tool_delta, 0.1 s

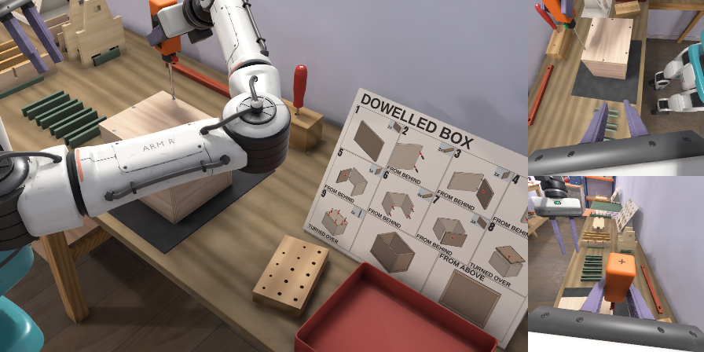R -194 513 1034, -51 59 63, 77 -1 63, 42. L -442 580 1042, 40 90 -17, -41 1 -91, 37. Base. Camera 812, 1 65 76, 100 -1 0

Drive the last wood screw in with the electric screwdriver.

R487501511500499501490 L500498501500500500500 B500500500
